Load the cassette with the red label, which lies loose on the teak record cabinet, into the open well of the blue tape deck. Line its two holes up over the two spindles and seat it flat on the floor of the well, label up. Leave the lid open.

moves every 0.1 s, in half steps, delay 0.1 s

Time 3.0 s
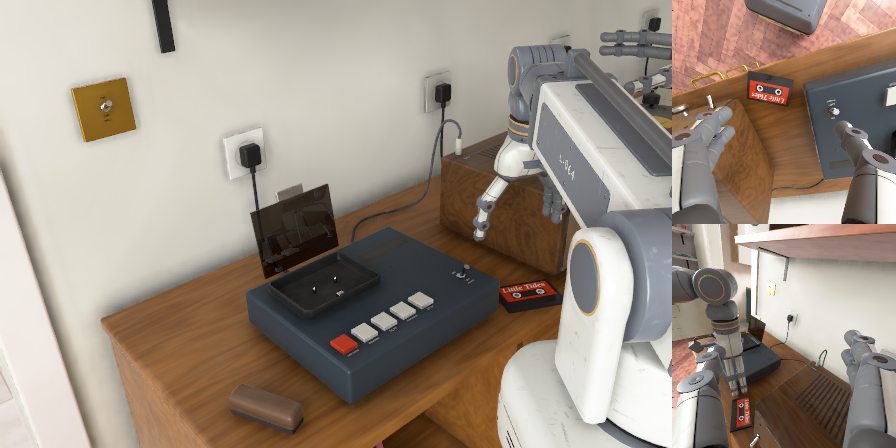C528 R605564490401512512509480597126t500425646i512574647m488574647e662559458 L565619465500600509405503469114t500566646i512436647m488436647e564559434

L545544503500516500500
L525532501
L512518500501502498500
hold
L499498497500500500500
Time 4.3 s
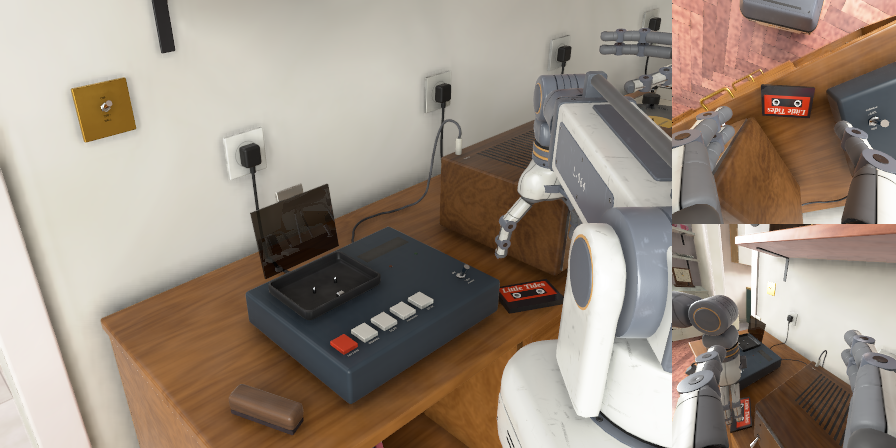C528 R605564490401512512509480597126t500425646i512574647m488574647e662559458 L573628466501600509402502479114t500566646i512436647m488436647e572567436

L501500498
L500508500
L498520503
L495542509497500501500
L494562510496500500500
L495576509493500500500
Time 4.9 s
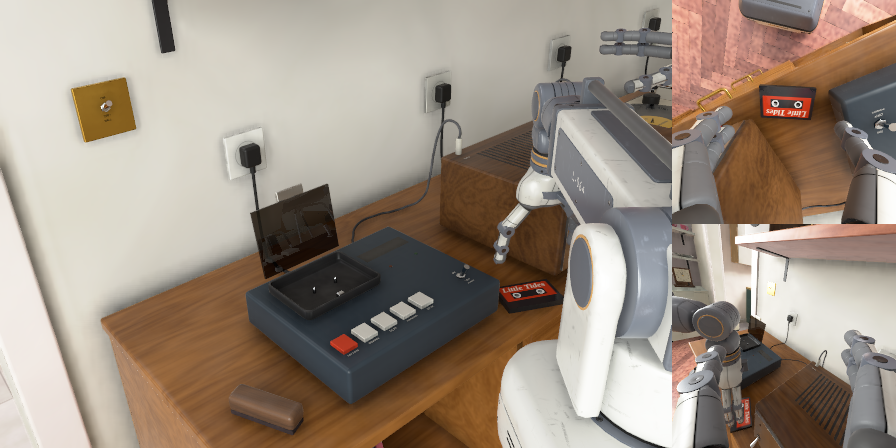C528 R605564490401512512509480597126t500425646i512574647m488574647e662559458 L573632467500600508402502479114t500566646i512436647m488436647e571570437

L497578505493500500500
L498566503
L500548500
L501530498
L501518498
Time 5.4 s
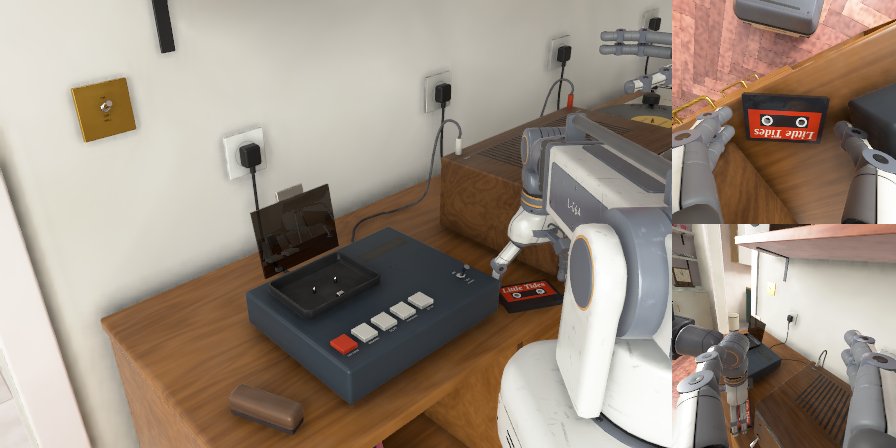C528 R605564490401512512509480597126t500425646i512574647m488574647e662559458 L572650469500600503402501479114t500566646i512436647m488436647e571584442

L499508497
hold
hold
L500498500
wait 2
L501500498t500491500i500508500m500508500
L501502498t500487500i500511500m500511500
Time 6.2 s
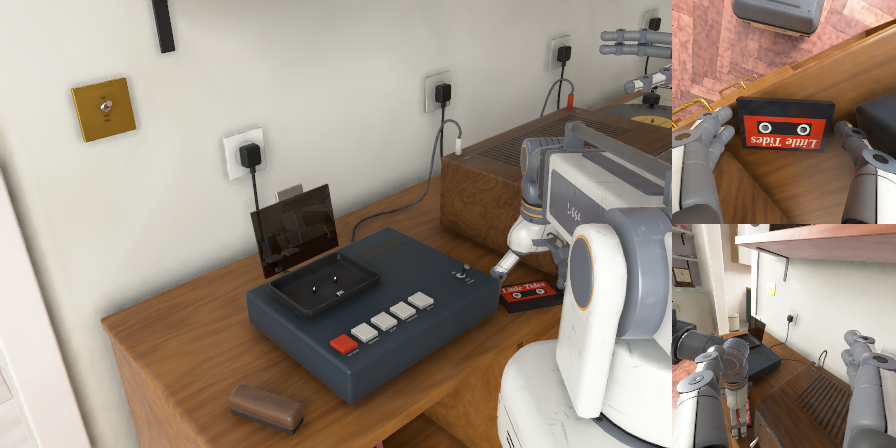C528 R605564490401512512509480597126t500425646i512574647m488574647e662559458 L572653469500600504402501479114t500566646i512436647m488436647e571586442

Li500511500m500511500
Lt500496501i500501500m500499500
Lt500498501i500501500m500501500
Lt500494502i500504501m500504501
L498502499t500493501i500506501m500506501
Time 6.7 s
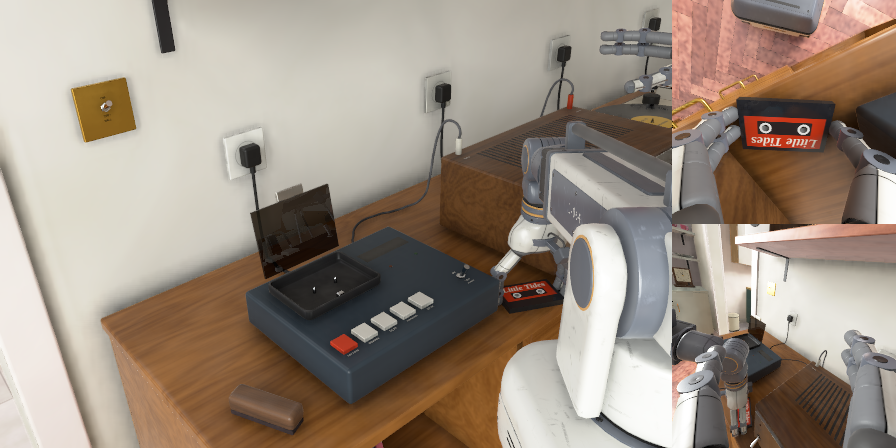C528 R605564490401512512509480597126t500425646i512574647m488574647e662559458 L572653469500600503402500479099t500559646i512443647m488443647e571586442

L498500499t500492501i500509501m500508501
L498492499t500490500m500507500
L498480499
L498456499m500507500
L497432498
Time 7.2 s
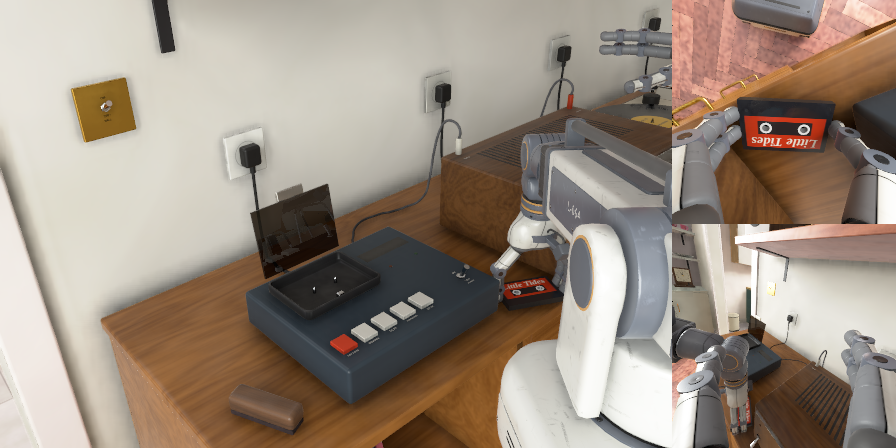C528 R605564490401512512509480598126t500425646i512574647m488574647e662559458 L572651469500600503402501479096t500558646i512445647m488445647e571585442

L488410497503500499500
L476400497504500500500
L454400498508496502500
L437408500511494502500
L418422500513490501500
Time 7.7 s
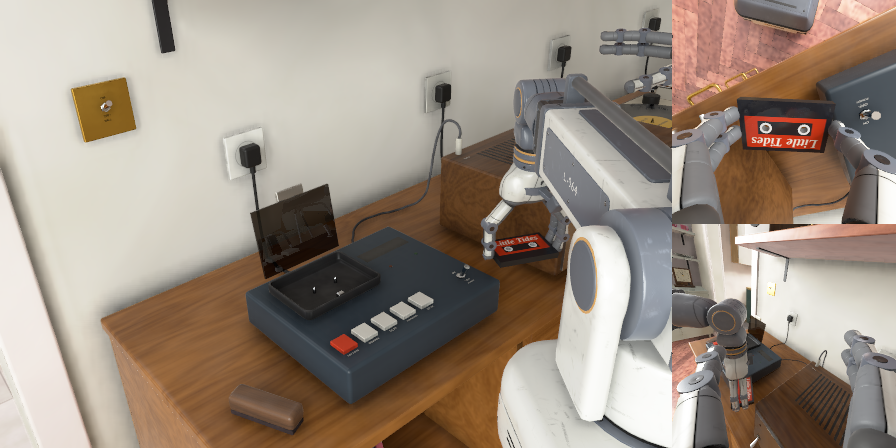C528 R605564490401511512509480598126t500425646i512574647m488574647e662559458 L565628469499600508403501478096t500558645i512445647m488445647e567569440

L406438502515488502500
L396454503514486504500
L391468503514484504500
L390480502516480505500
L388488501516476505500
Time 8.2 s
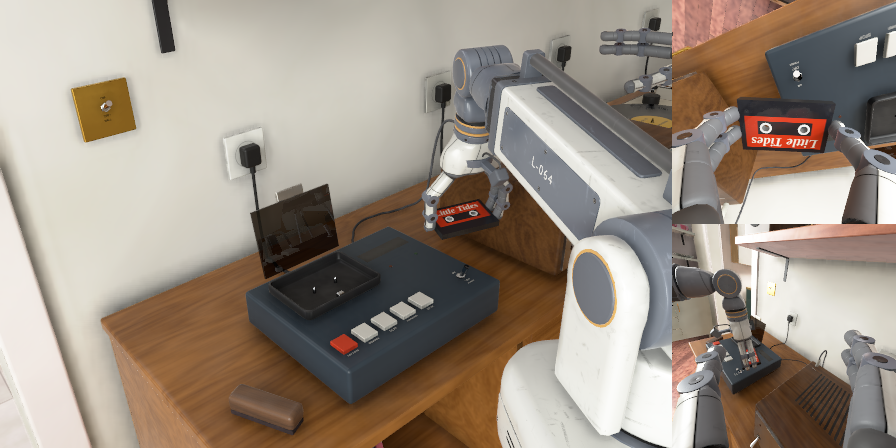C528 R605564490401511512509480598126t500425646i512574647m488574647e662559458 L540615470497598520406504467096t500558645i512445647m488445647e550558434

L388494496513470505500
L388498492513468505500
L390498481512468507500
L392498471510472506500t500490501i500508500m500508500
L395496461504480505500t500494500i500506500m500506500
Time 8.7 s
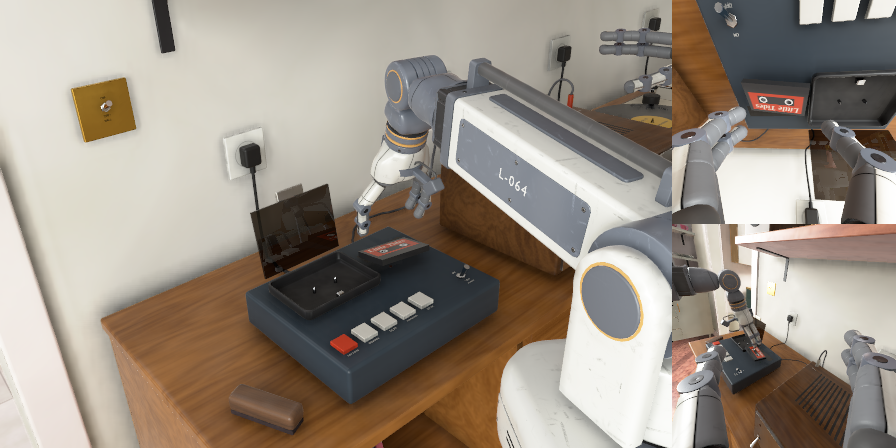C528 R605564490401512512509480597126t500425646i512574647m488574647e662559458 L511614468486595529417505444082t500550646i512451647m488451647e532559429

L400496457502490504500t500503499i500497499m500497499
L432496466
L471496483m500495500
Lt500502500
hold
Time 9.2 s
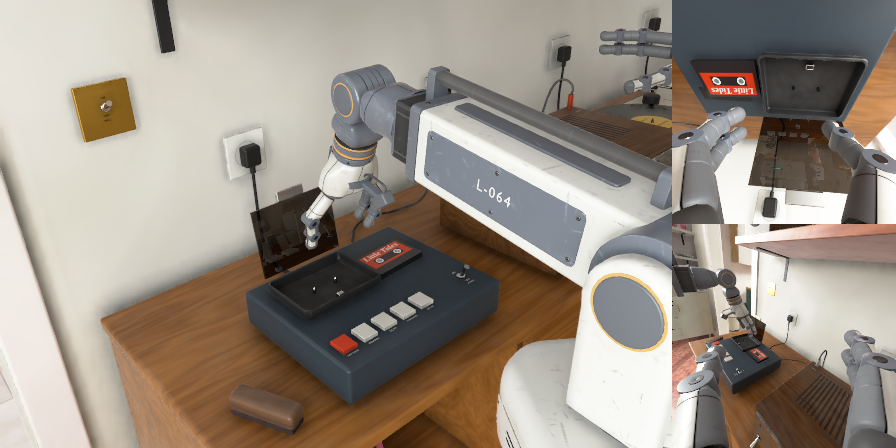C528 R605564490401512512509480597126t500425646i512574647m488574647e662559458 L494614461483594530421505439086t500552645i512450646m488449647e519559422

hold
L510498506t500506500i500493500m500494500
L523498516t500512500i500487500m500488500
L548502533499500497500t500512500
L567506547498498496500
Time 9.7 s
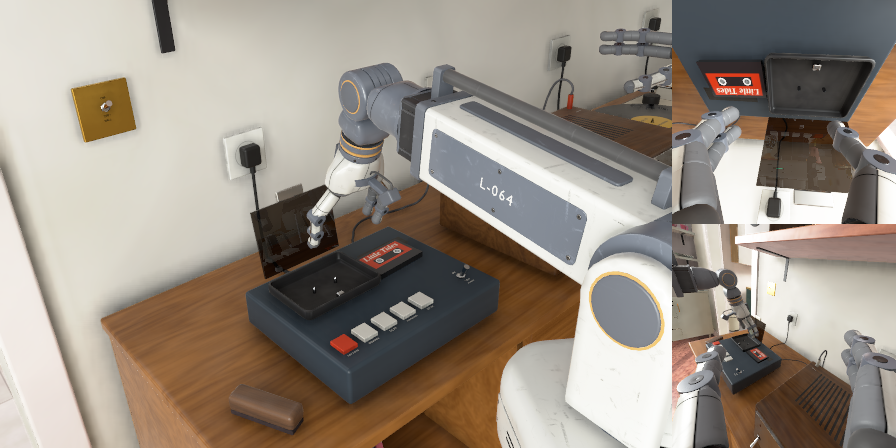C528 R605564490401512512509480597126t500425646i512574647m488574647e662559458 L497614463482594529421504439103t500560646i512440647m488441647e521559424

L582514558495496492500
L586524563493496491500
L583542561491496488500t500499500
L572554552491496488500t500499500
L548558533493496491500
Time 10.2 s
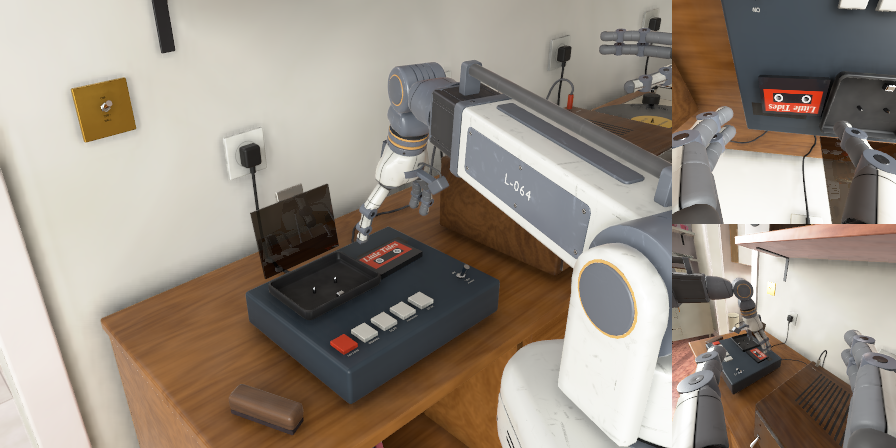C528 R605564490401512512509480597126t500425646i512574647m488574647e662559458 L517622478488597523424506436111t500565646i512437646m488437647e533562439

L524554514
L508542502499500497500
L503528499
L505512503
L511506504
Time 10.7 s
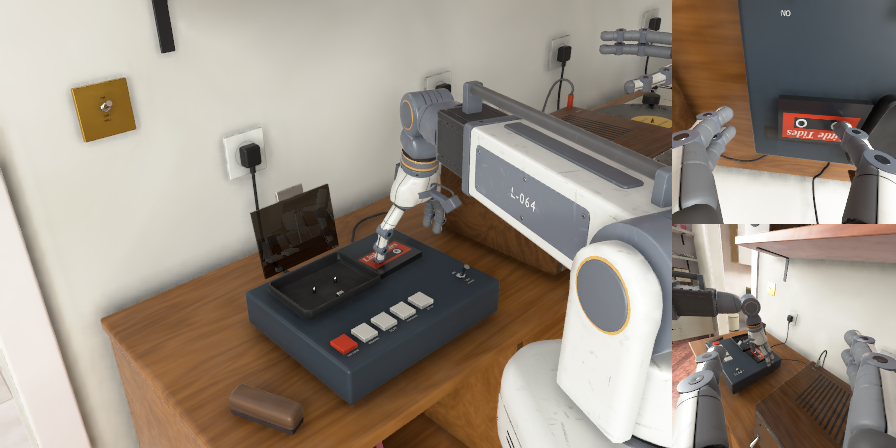C528 R605564490401512512509480597126t500425646i512574647m488574647e662559458 L522632482490597520425506434112t500566645i512437646m488437647e536571446

L517504510
L524504514
L522502513t500495502
L518502509t500494502
L510494503t500493502
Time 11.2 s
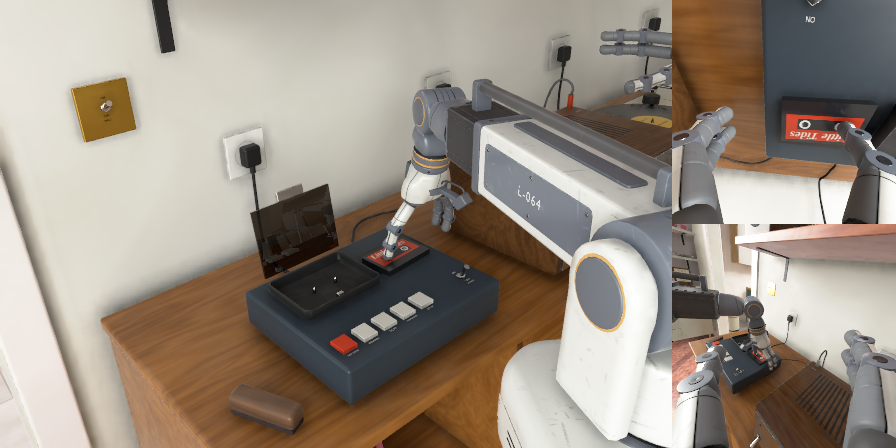C528 R605564490401512512509480597126t500425646i512574647m488574647e662559458 L526632485490597520425505434115t500569645i512437646m488437647e540572449

L503486499t500493502
L489478491494500494500t500494501
L476474481486500492500t500500499
L466482475486500492500t500502499
L464496471490500494500t500503499
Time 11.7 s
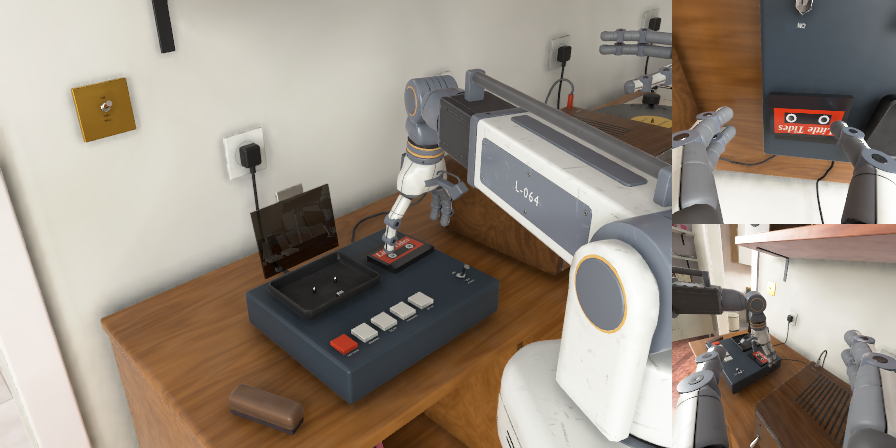C528 R605564490401512512509480597126t500425646i512574647m488574647e662559458 L524629483494599514425505434108t500562646i512437646m488437647e537568450

L470502475492500498500t500502500
L480502483
L490500489
hold
hold
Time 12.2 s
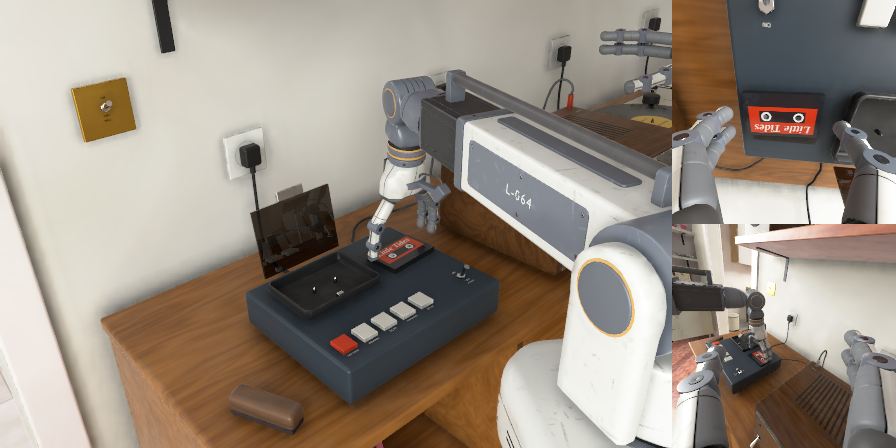C528 R605564490401512512509480597126t500425646i512574647m488574647e662559458 L519629478496599510425503434111t500565646i512437646m488437647e531568449

hold
L502504501498498499500
L501514503495498497500
L500520504491498495500
L501522503491498495500
L501520503493498496500
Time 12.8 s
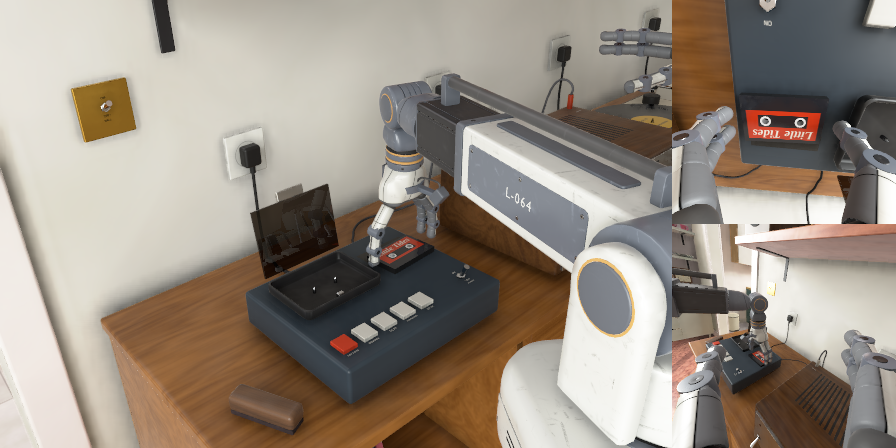C528 R605564490401512512509480597126t500425646i512574647m488574647e662559458 L519633479498600505426502433111t500565646i512437646m488437647e530570452

L501518498
hold
L501502498
hold
hold
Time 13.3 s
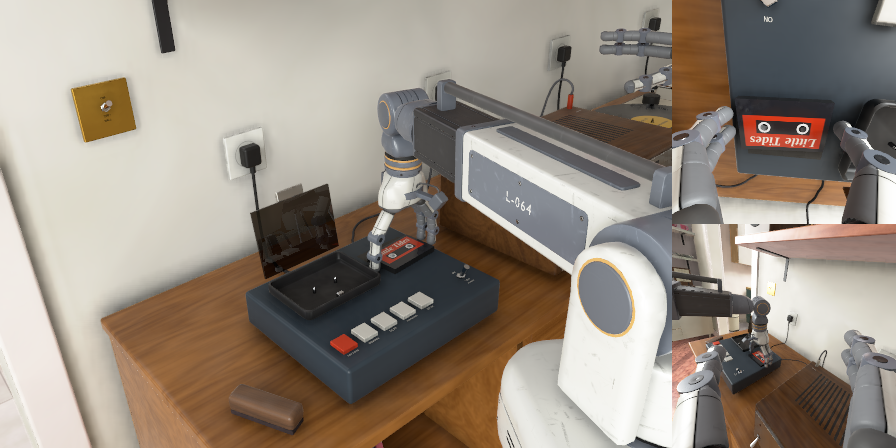C528 R605564490401512512509480597126t500425646i512574647m488574647e662559458 L519636479499600503426501432112t500565645i512437646m488437647e529573454

Lt500495500i500505500m500504500
Lt500487500i500512500m500511500
Lt500489500i500507500m500507500
Lt500495501i500502500m500501500
Lt500493502i500503501m500502501
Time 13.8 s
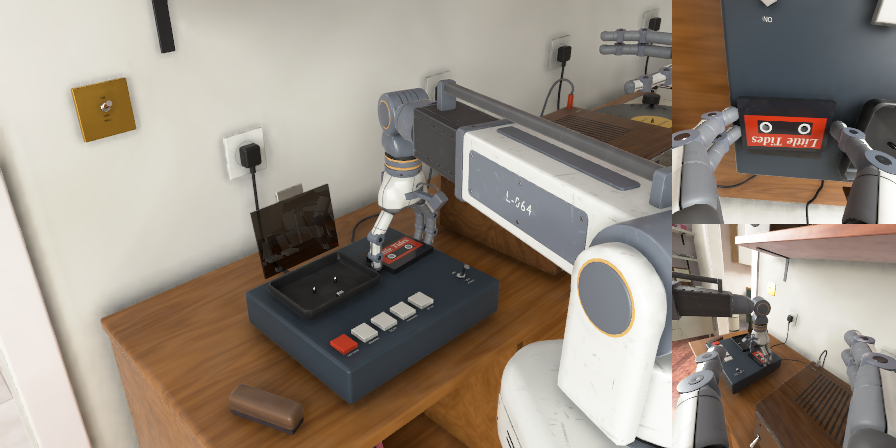C528 R605564490401512512509480597126t500425646i512574647m488574647e662559458 L519636479498600503426501432098t500559645i512444646m488444647e529573454

Lt500491502i500506501m500505501
hold
Lt500489501i500507501m500506500
Li500507501
hold
Li500508500m500506500
Lt500489500
L501500498
L501492498
L499482497
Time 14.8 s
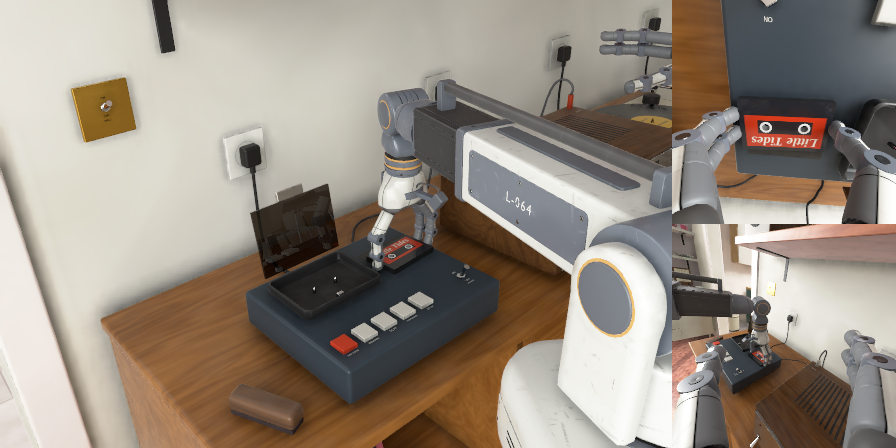C528 R605564490401512512509480597126t500425646i512574647m488574647e662559458 L519636479499600503426501432096t500558645i512445646m488445647e529573454

L496462495503500502500
L488446488509500505500
L471434474518502509500
L452434455525504513500
L434442442528506519500
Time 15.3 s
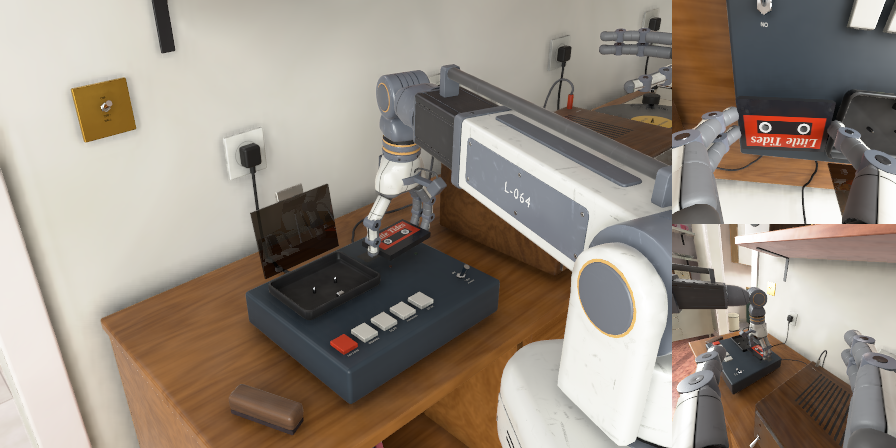C528 R605564490401512512509480598126t500425646i512574647m488574647e662559458 L516626477496599509426503433096t500557645i512445646m488445647e529565448

L426454437527506521500
L421466437519504518500
L420476439512502512500
L427484447506502506500
L440488455
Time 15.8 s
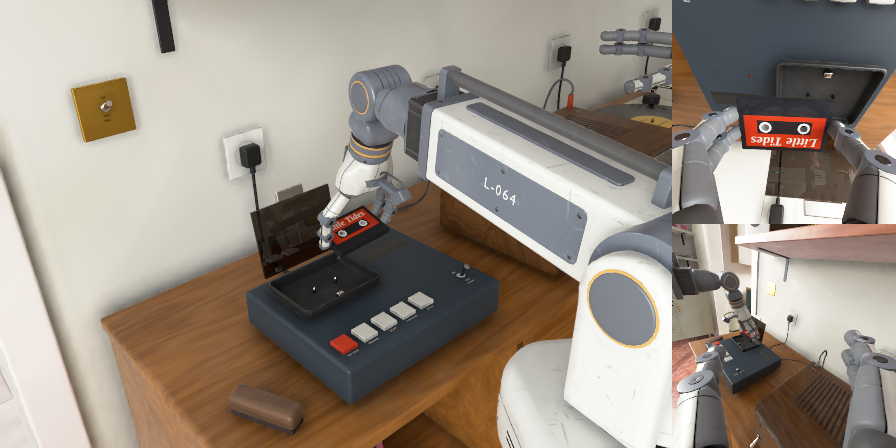C528 R605564490401512512509480597126t500425646i512574647m488574647e662559458 L497615462483594528423505437096t500557645i512445646m488445647e522560424

L459490471
L476494481
L489496491
hold
hold
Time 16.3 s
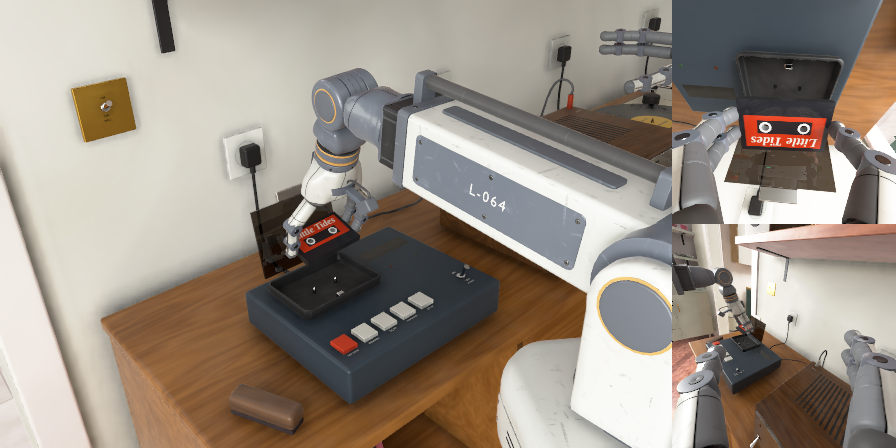C528 R605564490401512512509480597126t500425646i512574647m488574647e662559458 L487614456482594530422505437096t500557645i512445646m488445647e514559418

hold
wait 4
L503502499497500498500
L502506501490500497500
L501512503482500491500
L498516503476500486500
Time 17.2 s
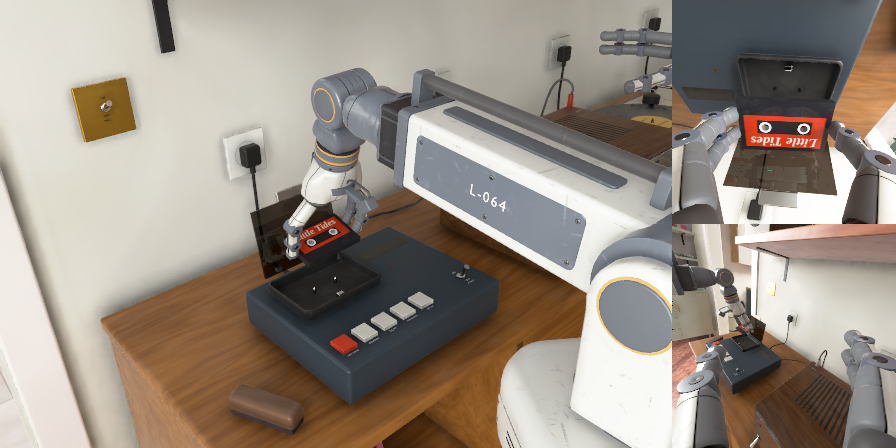C528 R605564490401512512509480597126t500425646i512574647m488574647e662559458 L488615456483595526422504437096t500557645i512445646m488445647e514559420

L498522503471500483500
L498530503469500482500
L499544502478500487500
L500556500488500493500
L501552498
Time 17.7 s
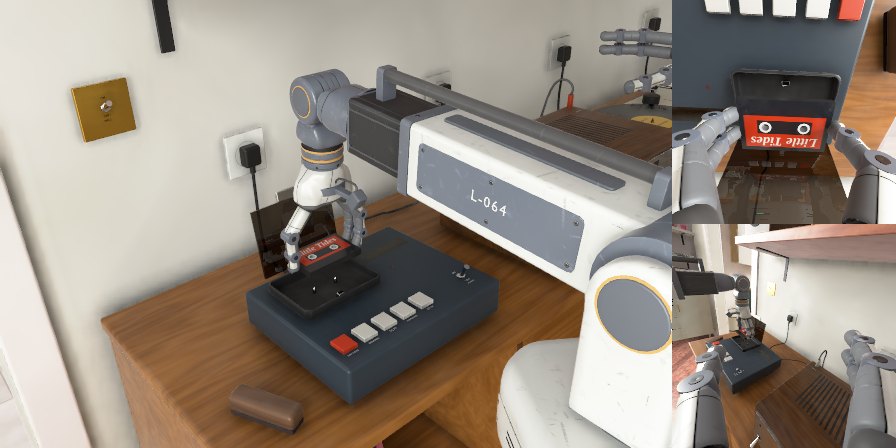C528 R605564490401512512509480597126t500425646i512574647m488574647e662559458 L487622456496600504423500437096t500557645i512445646m488445647e505562434

L501538498
L501524498
L501518498
L501512498
L501512498
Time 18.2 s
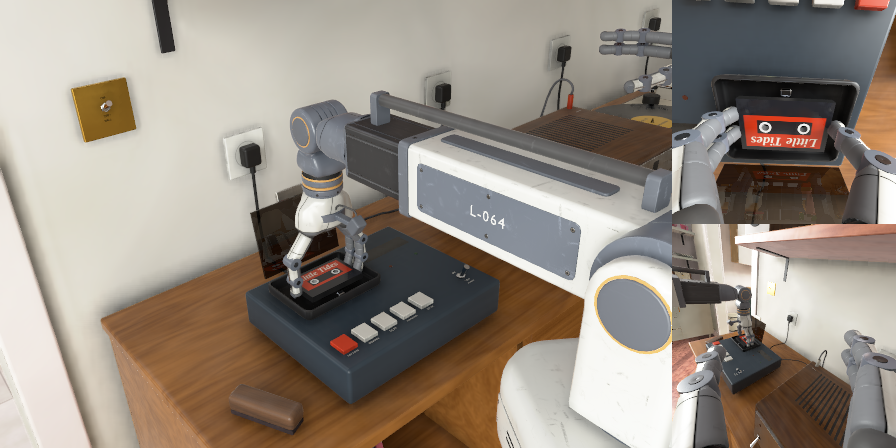C528 R605564490401512512509480597126t500425646i512574647m488574647e662559458 L488633456498600502423499437096t500557645i512445646m488445647e505570435

L501512498i500508501m500508501
L501510498
hold
L501506498
hold
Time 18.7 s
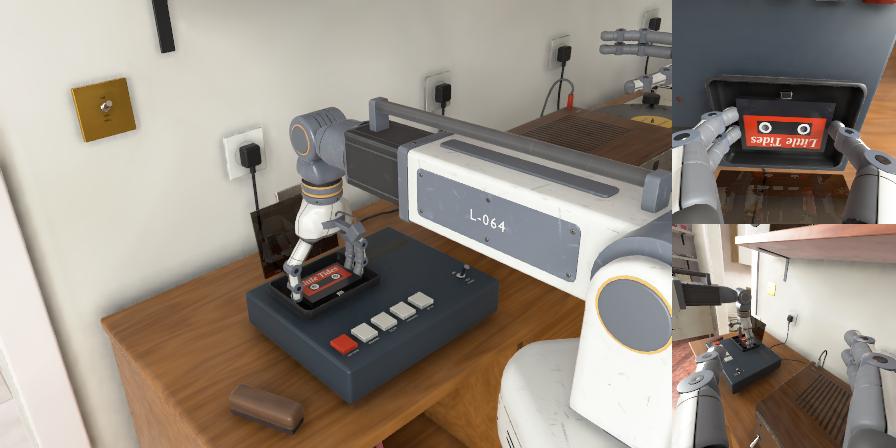C528 R605564490401512512509480597126t500425646i512574647m488574647e662559458 L488635456498600503422500437096t500557645i512445646m488445647e504572435

hold
Lt500495501i500504501m500504501
Lt500500501i500500501m500500501
Lt500502500i500498500m500499500
Lt500502500i500497500m500497500
L501506498t500503500i500495500m500496500
Lt500503500m500495500
Lt500503500i500495500
Li500495500m500496500
Li500494500m500499500
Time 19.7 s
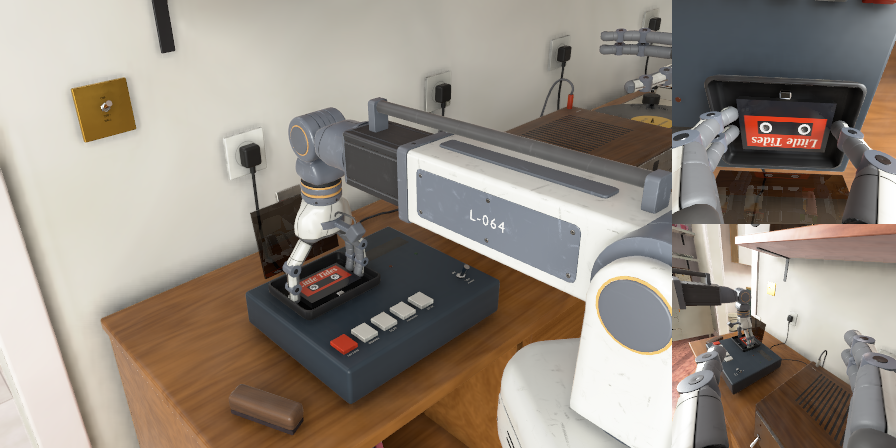C528 R605564490401512512509480597126t500425646i512574647m488574647e662559458 L487635456498600503422501437104t500562645i512442646m488440647e504572435

Lm500501500
L501504498
L501500498t500502499i500497500
L501492498m500502500
L501480498
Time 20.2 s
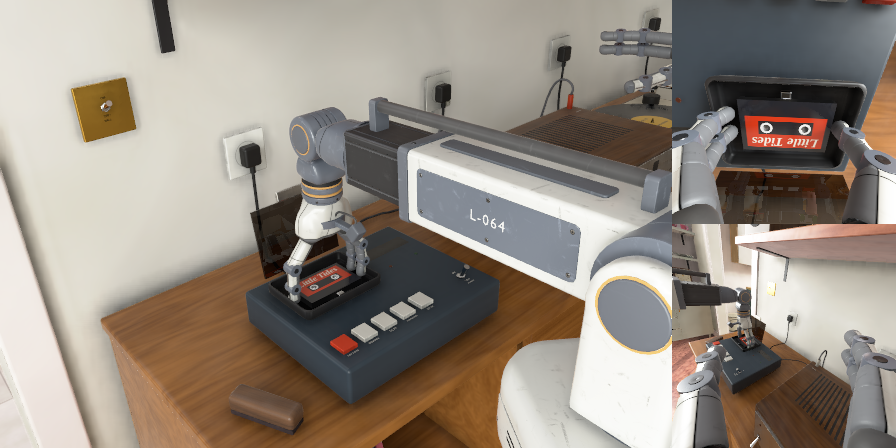C528 R605564490401512512509480597126t500425646i512574647m488574647e662559458 L488635456498600503422500437106t500562645i512438646m488439647e504572435

L502456497i500498499
L503428495
L510406487502500504500t500499501i500501500m500499500
L521396473508500507500t500498501i500502501
L534402455512500507500i500503501
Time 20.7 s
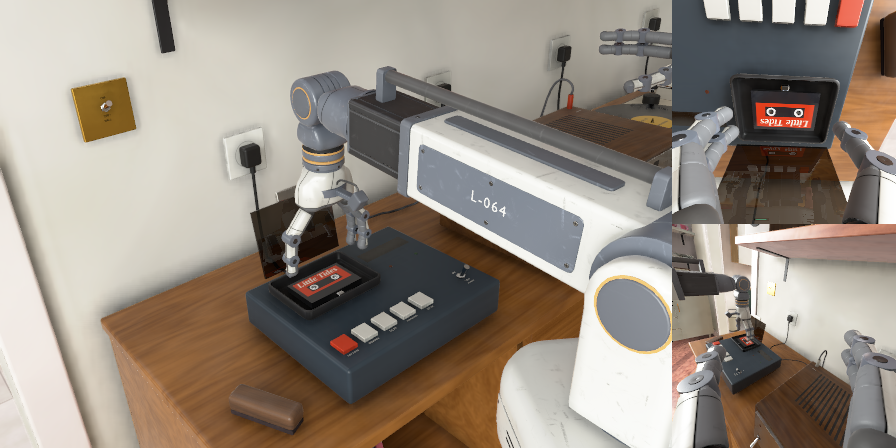C528 R605564490401512512509480598126t500425646i512574647m488574647e662559458 L489619455496600504423499437108t500563645i512437646m488440647e506562434

L544420442512500507500
L544446445509500505500t500499500
L534468458
L520484475
L507492488
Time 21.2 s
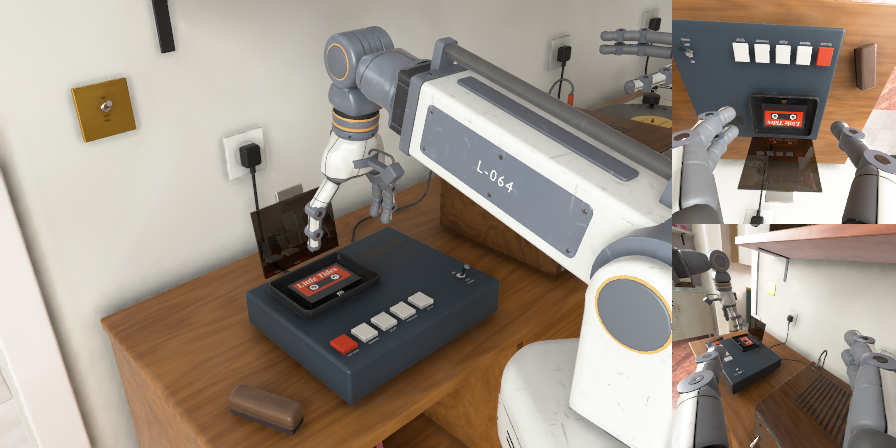C528 R605564490401512512509480597126t500425646i512574647m488574647e662559458 L498604443491599511423500437105t500561645i512439647m488440647e518549418

L502498497
hold
hold
hold
hold
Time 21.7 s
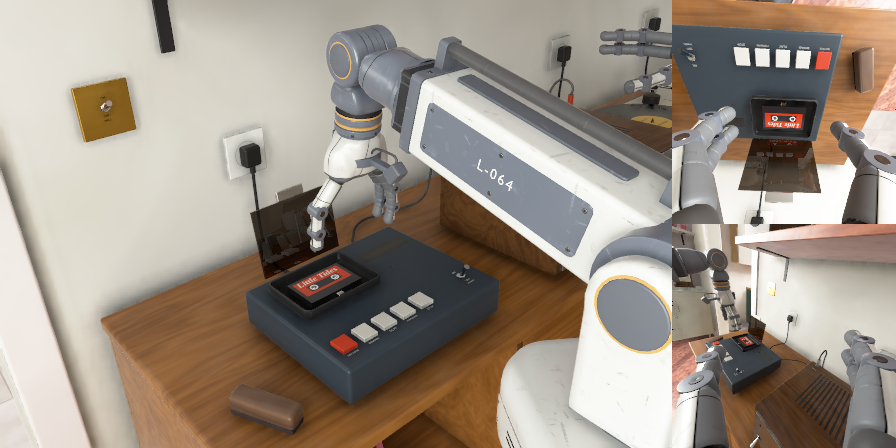C528 R605564490401512512509480597126t500425646i512574647m488574647e662559458 L499604443492599511423500437105t500561645i512439647m488440647e519549417

hold
hold
hold
hold
hold
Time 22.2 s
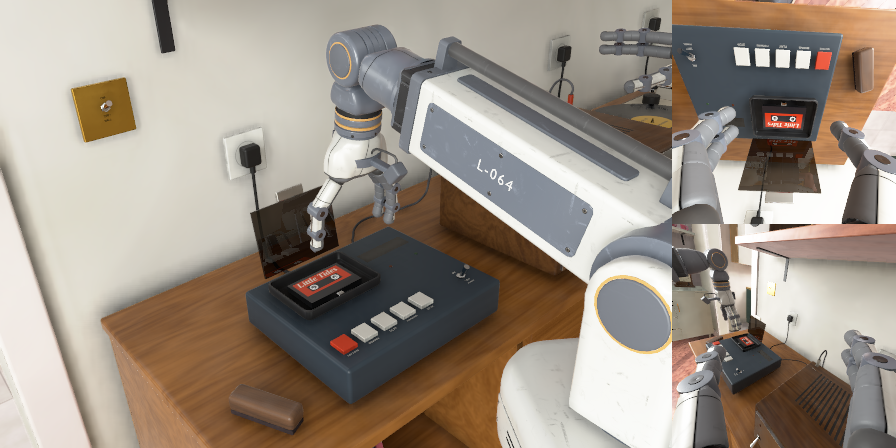C528 R605564490401512512509480597126t500425646i512574647m488574647e662559458 L499604443492599511423500437105t500561645i512439647m488440647e519549417

done
